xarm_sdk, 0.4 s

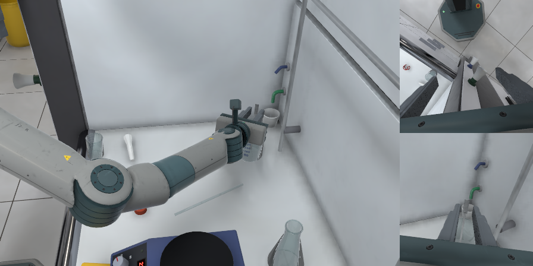R 773 -597 146, 93 25 -26, 26 -97 0, 27. L 363 -3 398, 0 0 -100, 0 100 0, 128. Camera -66 -1047 813, 62 48 -62, 62 -79 0
right.set_servo_cartesian([772.6, -597.1, 146.0, -179.4, -74.8, 14.6])
right.set_gripper_position(178)
left.set_servo_cartesian([362.7, -3.1, 397.8, 179.9, -0.2, 180.0])
left.set_gripper_position(850)

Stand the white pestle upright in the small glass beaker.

right.set_servo_cartesian([769.4, -596.9, 147.6, -180.1, -74.4, 15.3])
left.set_servo_cartesian([362.5, -2.9, 398.0, 180.0, -0.1, 180.0])
